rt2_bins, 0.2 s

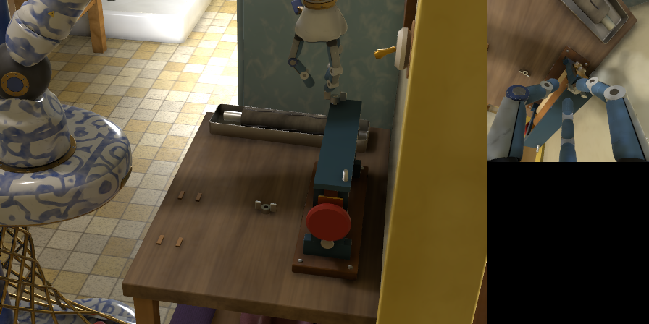R 592 148 221, 9 2 -100, 99 11 9, 29, tips 0 -23 147, 20 11 147, -20 11 147. Base. Camera 726 -1081 840, -19 82 -55, 97 22 0

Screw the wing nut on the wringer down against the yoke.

0 126 129 128 122 125 157 146 128 120 128 136 132 128 120 132 128 128 128 128
